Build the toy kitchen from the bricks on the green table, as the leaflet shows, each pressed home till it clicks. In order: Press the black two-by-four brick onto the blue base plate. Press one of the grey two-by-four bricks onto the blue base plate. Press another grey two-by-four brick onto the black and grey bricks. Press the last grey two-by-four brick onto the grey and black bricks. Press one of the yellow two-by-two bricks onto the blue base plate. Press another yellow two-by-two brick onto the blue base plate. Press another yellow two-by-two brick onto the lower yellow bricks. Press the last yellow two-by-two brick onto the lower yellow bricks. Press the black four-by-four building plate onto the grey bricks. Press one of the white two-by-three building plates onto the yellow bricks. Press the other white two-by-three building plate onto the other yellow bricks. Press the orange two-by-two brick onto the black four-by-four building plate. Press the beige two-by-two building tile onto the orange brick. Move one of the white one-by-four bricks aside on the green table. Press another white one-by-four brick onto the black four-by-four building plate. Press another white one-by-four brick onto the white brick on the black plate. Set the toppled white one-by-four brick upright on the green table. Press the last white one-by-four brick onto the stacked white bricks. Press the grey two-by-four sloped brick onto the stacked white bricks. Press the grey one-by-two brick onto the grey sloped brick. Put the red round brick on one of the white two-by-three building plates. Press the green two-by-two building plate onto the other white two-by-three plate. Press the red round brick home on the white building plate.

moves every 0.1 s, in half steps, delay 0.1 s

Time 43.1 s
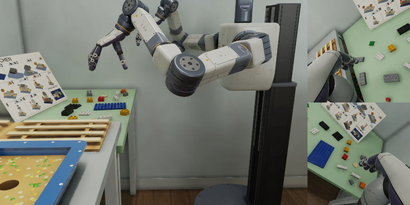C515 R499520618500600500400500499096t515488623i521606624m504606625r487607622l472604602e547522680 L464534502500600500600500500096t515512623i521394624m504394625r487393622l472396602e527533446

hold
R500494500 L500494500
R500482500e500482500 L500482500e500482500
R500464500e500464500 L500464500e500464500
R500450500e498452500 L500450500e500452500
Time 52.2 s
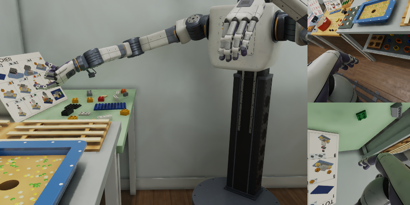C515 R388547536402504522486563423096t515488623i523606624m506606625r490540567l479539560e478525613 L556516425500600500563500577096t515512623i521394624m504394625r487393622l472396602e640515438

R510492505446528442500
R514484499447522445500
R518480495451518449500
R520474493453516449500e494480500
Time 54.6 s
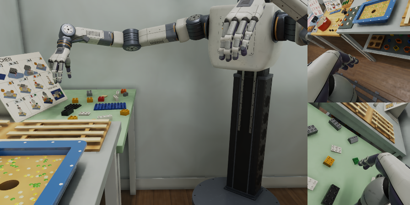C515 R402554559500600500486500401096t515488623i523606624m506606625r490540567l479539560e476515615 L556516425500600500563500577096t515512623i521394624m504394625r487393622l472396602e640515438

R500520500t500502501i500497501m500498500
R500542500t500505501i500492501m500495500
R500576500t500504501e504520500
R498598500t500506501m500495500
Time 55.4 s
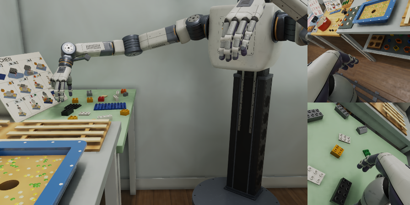C515 R402580558501600500486500401084t515498625i523596626m506598626r490540566l479539559e477525611 L556516425500600500563500577096t515512623i521394624m504394625r487393622l472396602e640515438

R500532502t500512501i500494501m500493500r500500497l500500498
R502512500t500497499i500501500m501500500r500500501l500500501
Rt500494499m500502500r500500501
hold
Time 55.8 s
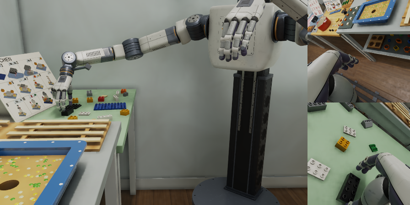C515 R402586559500600500486500401078t515502626i524594626m506595626r490540565l479539559e478527610 L556516425500600500563500577096t515512623i521394624m504394625r487393622l472396602e640515438

Rt500497499
R500504502t500503500i500497500m500496500
R500512502t500503500
R500520502t500504500m500496500
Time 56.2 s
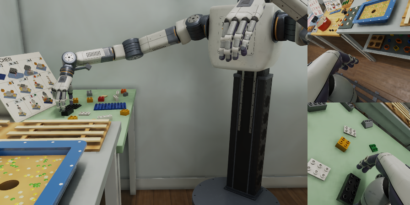C515 R402587559500600500486500401079t515499625i524594626m506593626r490540566l478539560e478527610 L556516425500600500563500577096t515512623i521394624m504394625r487393622l472396602e640515438

R500522500t500503500i500497500m500495500
R500520498t500503500m500495500
R500516498t500503500i500497500m500495500
R500510500t500503500i500497500m500495500
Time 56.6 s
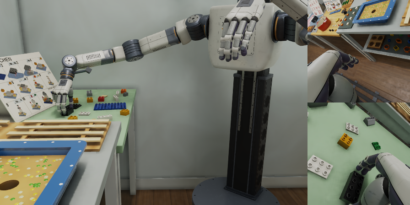C515 R402591558500600500486500401072t515503625i524591626m506588626r490540566l478539560e478529608 L556516425500600500563500577096t515512623i521394624m504394625r487393622l472396602e640515438

Rt500503500m500495500
Rt500503500i500498500m500495500
Rt500503500i500497500m500495500
Rt500503500m500495500
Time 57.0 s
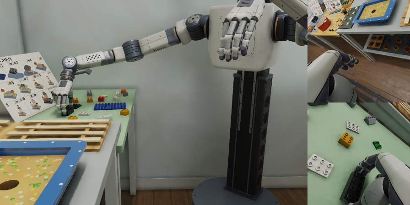C515 R402591559500600500486500401064t516506625i524587626m506582626r490540566l478539560e478529608 L556516425500600500563500577096t515512623i521394624m504394625r487393622l472396602e640515438

Rt500498500i500497500m500500499
Ri500497500
hold
Ri500497499
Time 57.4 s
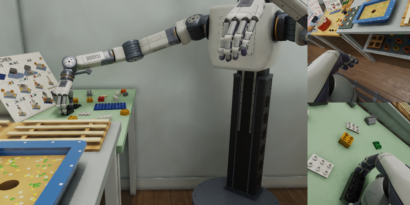C515 R402591559500600500486500401064t515504625i524584626m506582625r490540566l478539560e478529608 L556516425500600500563500577096t515512623i521394624m504394625r487393622l472396602e640515438

Rt500499500i500496500
Ri500495500m500500501
Ri500495500
Rt500499500i500495500
Rt500505500i500499499m500498499
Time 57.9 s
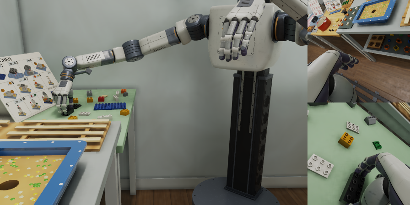C515 R402591559500600500486500401064t515502625i524579626m506583626r490540566l478539560e478529608 L556516425500600500563500577096t515512623i521394624m504394625r487393622l472396602e640515438

Rt500515500i500496499m500494498r500500498l501500498
Rt501523499i499492499m500490498r500500497
Rt501521499i499489499l501500497
R504490502502504500500t502521498i499486498m500489498r500500497l501500497
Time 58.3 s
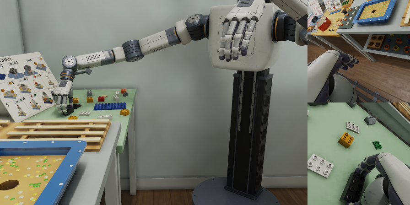C515 R402591559500600500486500401059t515506625i524580625m506580625r490540564l479539558e478529608 L556516425500600500563500577096t515512623i521394624m504394625r487393622l472396602e640515438

R508470506502510500500t502522498r500500497
R521458519500520502500r500500497l500500498
R540458531500532502500r500500497l500500498e525454620
R556466540500540500500e536428631
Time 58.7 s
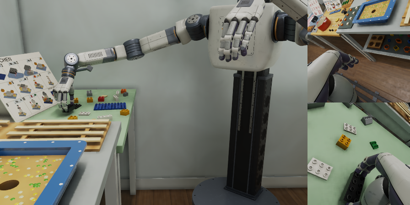C515 R406585562499600501473501404058t515506625i524579625m506579625r490540560l479539554e481524624 L556516425500600500563500577096t515512623i521394624m504394625r487393622l472396602e640515438

R563476542498548500500r500501497l500501498
R567482542498556500500
R564488538500554498500
R558492536498550498500r500501499l500501499
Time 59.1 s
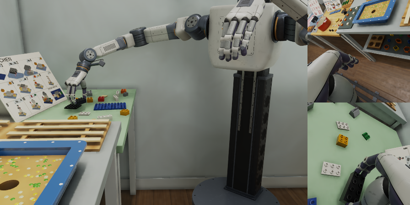C515 R419581571499600502441501419058t515506625i524579625m506579625r490540558l479540553e488504643 L556516425500600500563500577096t515512623i521394624m504394625r487393622l472396602e640515438

R552498533498548498500
R550500531498548498500
R550500531500548498500r499501499l500501499e519450515
R556502536500550498500
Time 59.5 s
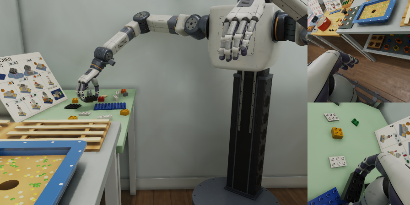C515 R428581576500600501421501439058t515506625i524579625m506579625r490541557l478541552e492489647 L556516425500600500563500577096t515512623i521394624m504394625r487393622l472396602e640515438

R560504540500554500500
R565510544500556500500r500501499
R567518546500554500500
R556526540500542500500
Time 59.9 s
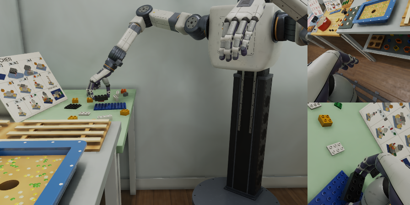C515 R441582585501600501404501471058t515506625i524579625m506579625r490542556l478542551e496483650 L556516425500600500563500577096t515512623i521394624m504394625r487393622l472396602e640515438

R536532526500528500500
R515526511500514498500
R506514504500506498500
hold
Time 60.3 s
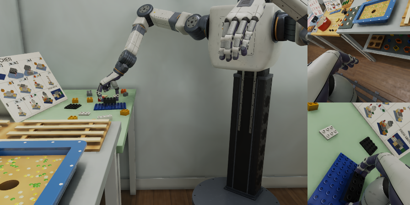C515 R447587590501600501401501488058t515506625i524579625m506579625r490543556l478542551e496485651 L556516425500600500563500577096t515512623i521394624m504394625r487393622l472396602e640515438

hold
R500500500
R500502500
R500506500
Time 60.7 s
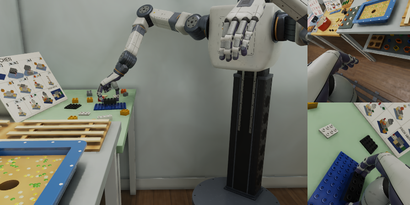C515 R447587590501600501401502488058t515506625i524579625m506579625r490543556l478542551e496485651 L556516425500600500563500577096t515512623i521394624m504394625r487393622l472396602e640515438

R502510502
R502510502498500500500
R500508500
hold
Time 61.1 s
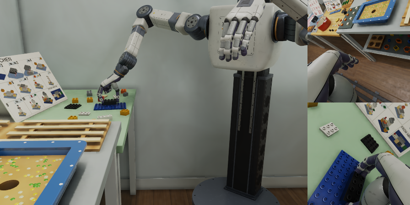C515 R448589590502600500401502488058t515506625i524579625m506579625r490543556l478542551e495485650 L556516425500600500563500577096t515512623i521394624m504394625r487393622l472396602e640515438

R500502500
hold
hold
R500504500t503529497i498485498m499488497
R500508500t503533496i498483498m499486497
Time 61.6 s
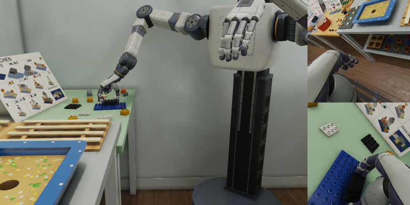C515 R447589590501600500401501488058t515506625i524579625m506579624r490543556l478542551e495486650 L556516425500600500563500577096t515512623i521394624m504394625r487393622l472396602e640515438

R500514500t503533495i498483497
R500520500
R500524502t503534495
R500530502
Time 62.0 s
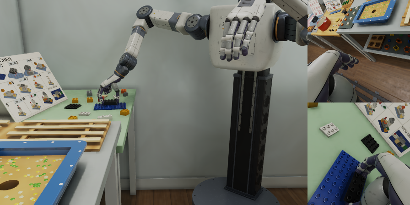C515 R447590590501600500401501488058t515505624i523578625m506578624r490543556l478542551e495486650 L557516425500600500563500577096t515512623i521394624m504394625r487393622l472396602e640515438

R502532502t502534495r500501500
R502532502
hold
hold
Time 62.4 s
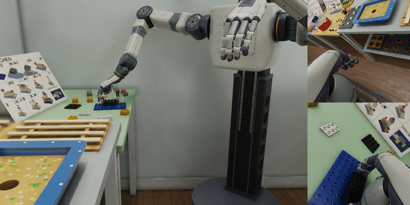C515 R447590590501600500401500488058t515505624i523577625m505577624r490543556l478542551e495487650 L557516425500600500563500577096t515512623i521394624m504394625r487393622l472396602e640515438

hold
R502528502
R500534502498500494500
R500538504497500490500
R500540504495500490500
R500542504497500490500
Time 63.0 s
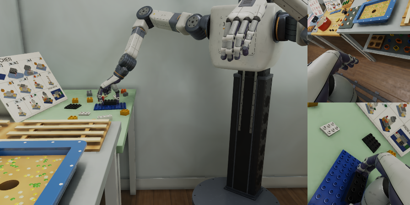C515 R447591590503600497401502488058t515504624i523577624m505577624r490543556l478542551e495487650 L557516425500600500563500577096t515512623i521394624m504394625r487393622l472396602e640515438

R502544504499500490500
R504544504502500492500
R506546502506500498500
R506546502508500501500
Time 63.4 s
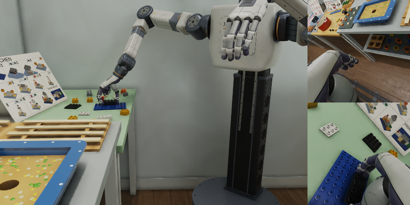C515 R447591590502600496401501488058t514503624i523576624m506576624r490543556l478542551e495487650 L557516425499600500563500577096t515512623i521394624m504394625r487393622l472396602e640515438

hold
R504546502
hold
hold
R504546502504500494500
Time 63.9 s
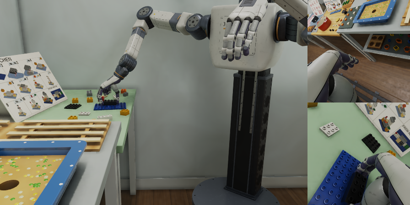C515 R447591590501600498401500488058t514504624i523576624m505577624r490543556l478542551e494488650 L558516425499600500563500577096t515512623i521394624m504394625r487393622l472396602e640515438

R504546502506500492500
R502548500511500489500
R502548500513498487500
R502548500511498487500
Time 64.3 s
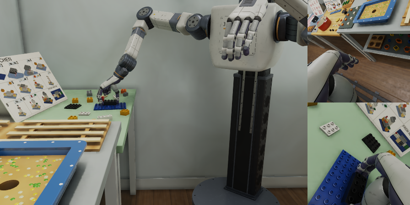C515 R447591589502600502401502489058t513503624i523576623m505576624r490543556l478542551e494489649 L558515425499600500563500577096t515512623i521394624m504394625r487393622l472396602e640515438

hold
R504550502
R506550504498500494500
R508548506494500496500
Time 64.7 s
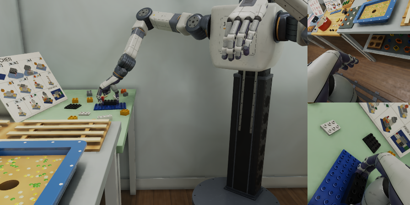C515 R446591589502600503401502488058t513502624i523575623m505575624r490543556l478542551e494489649 L558515425499600500563500577096t515512623i521394624m504394625r487393622l472396602e640515438

R506548506496500494500
hold
hold
hold
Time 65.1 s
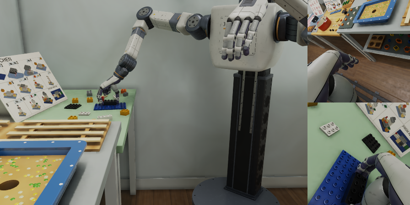C515 R447591589501600500401501488058t513503624i523575623m505576624r490543556l478542551e494488650 L558516425499600500563500577096t515512623i521394624m504394625r487393622l472396602e640515438

hold
R504548502503500488500
R502550502505500482500
R502550502505500478500
R502550502505498478500
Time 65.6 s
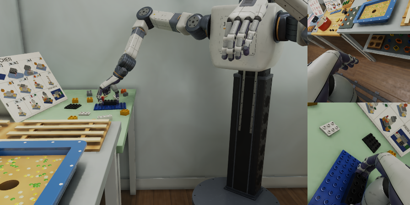C515 R446591589504600500401504489058t514502624i523575623m505575624r490543556l478542551e494489649 L558515425499600500563500577096t515512623i521394624m504394625r487393622l472396602e640515438

hold
R506552504505500488500
R508552504502500496500
R510550505502500500500
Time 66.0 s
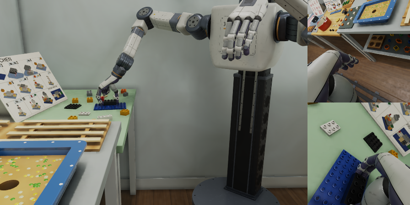C515 R446591589505600500401505488058t514502624i523574623m505575623r490543556l478542551e494488649 L558515425499600500563500577096t515512623i521394624m504394625r487393622l472396602e640515438

hold
R506548504502500492500
hold
hold
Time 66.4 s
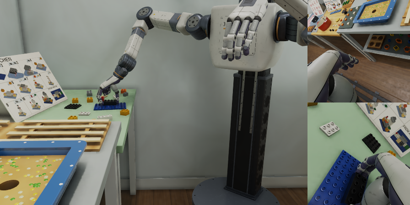C515 R446591589501600499401501488058t514502624i523575623m505575624r490543556l478542551e494488650 L558515425499600500563500577096t515512623i521394624m504394625r487393622l472396602e640515438

hold
R504550504503500488500
R504550504503500482500
R502550504501500478500
R502552504502500476500
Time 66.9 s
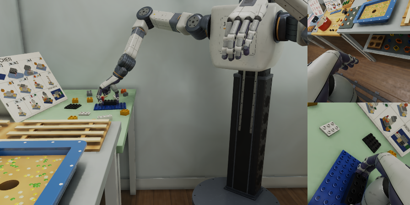C515 R446591589505600499401505488058t514502624i523575623m505575623r490543556l478542551e494488650 L558515425499600500563500577096t515512623i521394624m504394625r487393622l472396602e640515438

R504552504503498478500
R504552504
R508552504504500492500
R510550505506500500500
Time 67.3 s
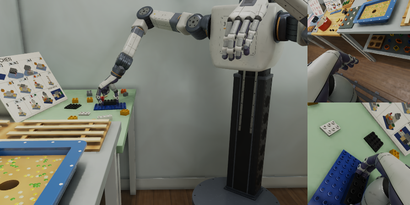C515 R446591589507600498401507488058t514502624i523574623m505574623r490543556l478542551e494488650 L558515425499600500563500577096t515512623i521394624m504394625r487393622l472396602e640515438

R510550503506500500500
hold
hold
R506548504503500490500
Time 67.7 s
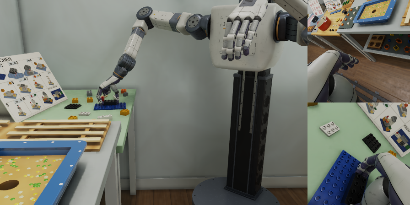C515 R446591589502600499401502488058t514502624i523575623m505575624r490543556l478542551e494488650 L558515425499600500563500577096t515512623i521394624m504394625r487393622l472396602e640515438

hold
hold
R506548504504500492500
R508548504504500496500
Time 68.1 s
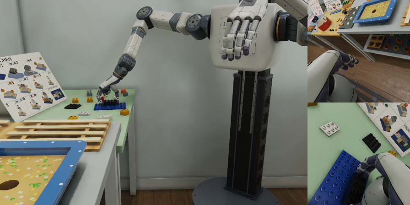C515 R446591589502600499401502488058t514502624i523575623m505575624r490543556l478542551e494488650 L558515425499600500563500577096t515512623i521394624m504394625r487393622l472396602e640515438

R510548505502500500500
R510548505502500504500
R508550504502498506500
R506550504
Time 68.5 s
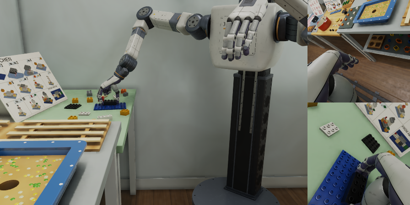C515 R447591589499600500401499489058t513504624i523577624m505577625r490543556l478542551e494488650 L557516425499600500563500577096t515512623i521394624m504394625r487393622l472396602e640515438

R504548504500500500500
R500548504501500492500
R500548504503500486500
R500548504503498486500
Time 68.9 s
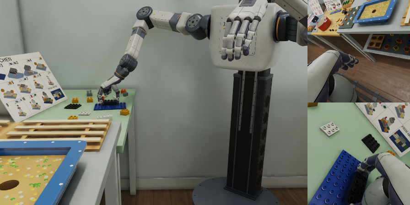C515 R447591589501600499401501488058t514504624i523577624m505577624r490543556l478542551e494488650 L557516425499600500563500577096t515512623i521394624m504394625r487393622l472396602e640515438

hold
hold
hold
R504548504505500484500
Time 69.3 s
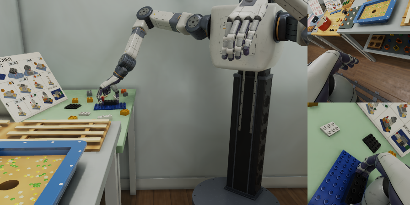C515 R446591589501600499401501488058t514503624i523576623m505576624r490543556l478542551e494488650 L558515425499600500563500577096t515512623i521394624m504394625r487393622l472396602e640515438

R502550504503500478500
R500550504504500474500
R500552504504500472500
R502552504504500474500
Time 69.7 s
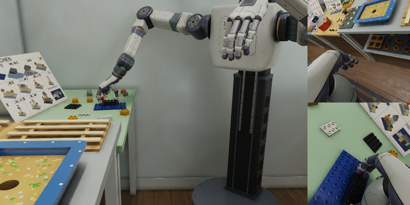C515 R446591589507600499401507488058t514502624i523575623m505574623r490543556l478542551e494488649 L558515425499600500563500577096t515512623i521394624m504394625r487393622l472396602e640515438

hold
R508552504504500492500
R512552505506500504500
R512550505506500504500
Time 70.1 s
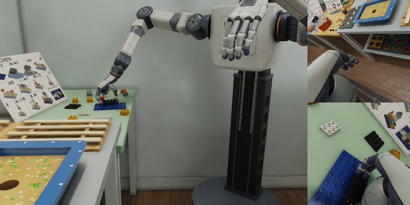C515 R446591589508600499401508488058t514501624i523574623m505574623r490543556l478542551e494488649 L558515425499600500563500577096t515512623i521394624m504394625r487393622l472396602e640515438

hold
hold
hold
R506548504501500490500
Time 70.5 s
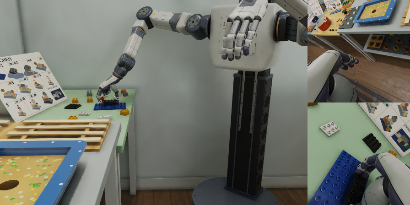C515 R446591589503600499401503488058t514502624i523575623m505575624r490543556l478542551e494488649 L558515425499600500563500577096t515512623i521394624m504394625r487393622l472396602e640515438

R508550506494500494500
R507550508488498495500
R507550510484498495500
R505550510486500495500
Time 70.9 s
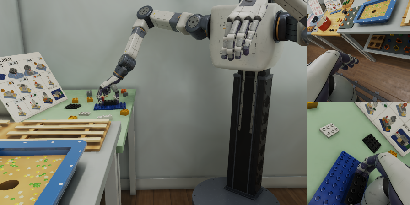C515 R446591590502600493401501488058t514503624i523576624m505575624r490543556l478542551e495486650 L558515425499600500563500577096t515512623i521394624m504394625r487393622l472396602e640515438

R505550508492500496500
R506548504500500496500
R504548500514500493500
R502548498523500491500
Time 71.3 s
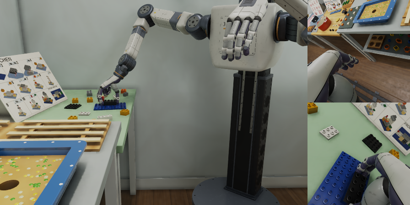C515 R447591590503599489401501487058t515503624i523576624m506576623r490543556l478542551e495485650 L557516425499600500563500577096t515512623i521394624m504394625r487393622l472396602e640515438

R504548500517500491500
R504548502
hold
hold
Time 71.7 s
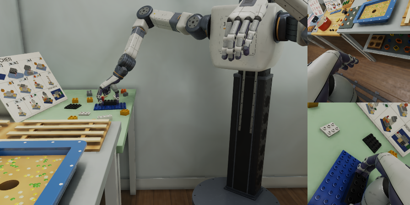C515 R446591590502600497401502488058t515503624i523576623m506576624r490543556l478542551e494487650 L558515425499600500563500577096t515512623i521394624m504394625r487393622l472396602e640515438

R504530504t501524499i500491500m500493499
R506516504t500506500i500498500m500498500
R506514502t500498500i500501500m500501500
R510510503t500496500i500503500m500503500
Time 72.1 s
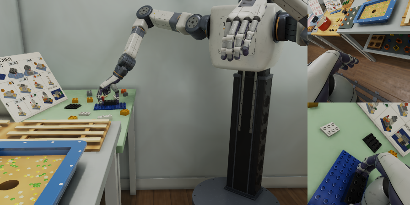C515 R447591590504600497401504488059t515502624i523576623m506576624r490543556l478542551e495486650 L556516425500600500563500577096t515512623i521394624m504394625r487393622l472396602e640515438

R514500503t500494500i500510501m500509501r500499501l500500501
R514490503i500516501m500516501r500498503l501498503
R508478502t500501500i500515501m500516501r500497504l501497504
R504470500t500504501i500507501m500509501r500499506l500499503
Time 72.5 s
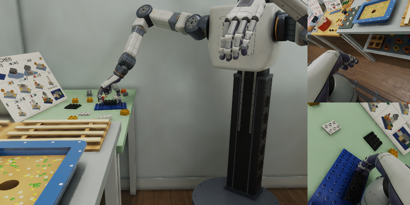C515 R449589590506600498401506488078t515496624i523590624m506589625r490542558l478541553e496483650 L556516425500600500563500577096t515512623i521394624m504394625r487393622l472396602e640515438

R504478500i500500501m500501501r500499504l500500502
Rt500503500m500497500l500500502
R500500500r500500502
Rr500500502l500500502
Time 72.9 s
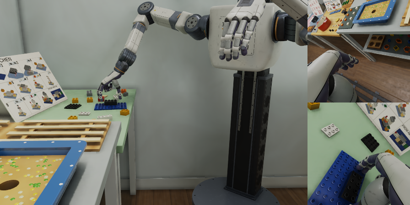C515 R449586590507600498401506488077t515501625i523593625m506593625r490540563l478540556e497481651 L556516425500600500563500577096t515512623i521394624m504394625r487393622l472396602e640515438

Rr500500502
Rt500511500i500489500m501488500r500500502l501500503
R500500500502500502500t500512500
Rt500512500i500489500m500488500r500500501
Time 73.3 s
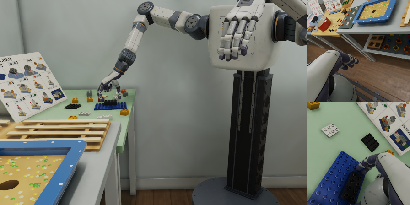C515 R449586590507600498401506488064t515507624i523586626m506586625r490540565l479539559e497481651 L556516425500600500563500577096t515512623i521394624m504394625r487393622l472396602e640515438

R500500498502500504500t500511500i500489500m500488500
Rt500510500i500489500
R500498498500500504500i500494500m500495500
Rt500502500i500496500m500498500
